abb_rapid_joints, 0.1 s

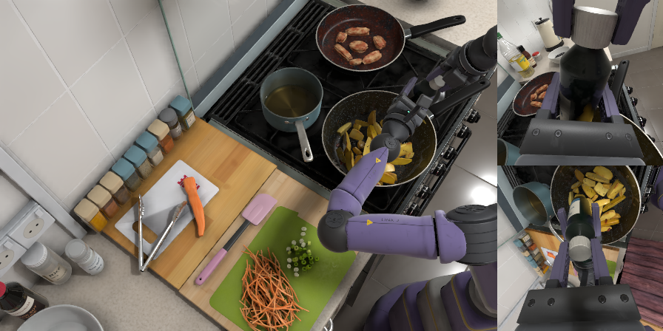R joints 137 0 -116 77 -47 57 108, 383 111 285, 27 33 -91, -63 -66 -42, 26. L joints 39 71 -50 123 -34 -4 -100, 413 126 219, 75 -66 -1, -60 -67 -43, 42. Torso joints 437. Camera -220 538 1173, 47 0 -88, -14 -99 -8
T_ROB_R: MoveAbsJ [137.1,-0.3,-116.1,76.8,-46.5,56.8,107.6], vmax, fine, tool0;
T_ROB_R: g_MoveTo 25.9;
T_ROB_L: MoveAbsJ [39.4,71.3,-49.6,122.6,-34.3,-4.2,-100.0], vmax, fine, tool0;
T_ROB_L: g_MoveTo 42.2;
Set_torso [436.8];

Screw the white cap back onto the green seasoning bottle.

T_ROB_R: MoveAbsJ [137.8,-0.9,-117.2,76.5,-45.0,56.3,113.9], vmax, fine, tool0;
T_ROB_R: g_MoveTo 0.0;
T_ROB_L: MoveAbsJ [39.6,71.3,-49.9,122.9,-34.2,-5.0,-100.0], vmax, fine, tool0;
T_ROB_L: g_MoveTo 32.7;
